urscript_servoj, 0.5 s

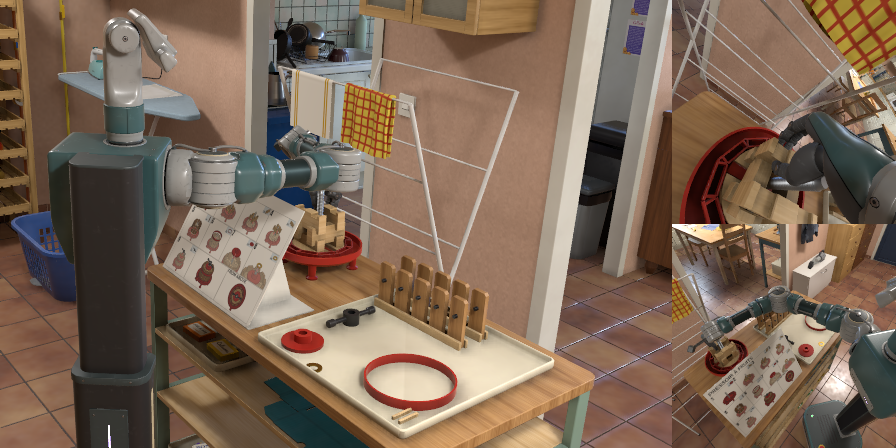R joints 82 51 -87 74 49 -80 79, 658 -398 154, -4 -4 -100, 61 -79 1, 19, tips 16 30 125, 24 64 125, 6 64 125, -10 43 56, -22 42 51. Torso joints 748. Base. Camera -1501 -371 903, 94 -3 -35, -1 -100 5
servoj([1.4316, 0.8983, -1.5179, 1.2964, 0.8474, -1.3930, 1.3827])
rq_move(206)
set_thumb([0.016, 0.030, 0.125])
set_index([0.024, 0.064, 0.125])
set_middle([0.006, 0.064, 0.125])
set_ring([-0.010, 0.043, 0.056])
set_little([-0.022, 0.042, 0.051])
set_torso([0.748])
set_base([0.000, 0.000, 0.0000])

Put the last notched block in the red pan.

servoj([1.4435, 0.9000, -1.5118, 1.3020, 0.8531, -1.4099, 1.3723])
rq_move(192)
set_thumb([0.015, 0.027, 0.125])
set_index([0.024, 0.067, 0.125])
set_middle([0.007, 0.067, 0.125])
set_base([0.000, 0.000, -0.0002])
